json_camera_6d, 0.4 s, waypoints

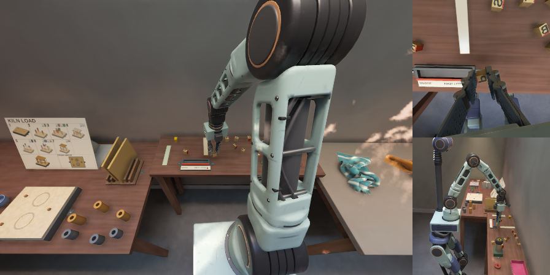R 41 69 719, 0 68 74, 96 -21 19, 21. Base. Camera 659, 0 -68 -73
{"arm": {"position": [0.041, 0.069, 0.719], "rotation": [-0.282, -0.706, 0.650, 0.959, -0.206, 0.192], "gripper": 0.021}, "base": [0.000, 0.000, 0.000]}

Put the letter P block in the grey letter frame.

{"arm": {"position": [0.016, 0.077, 0.712], "rotation": [-0.770, -0.471, 0.430, 0.638, -0.564, 0.524], "gripper": 0.000}, "base": [0.000, 0.000, 0.000]}
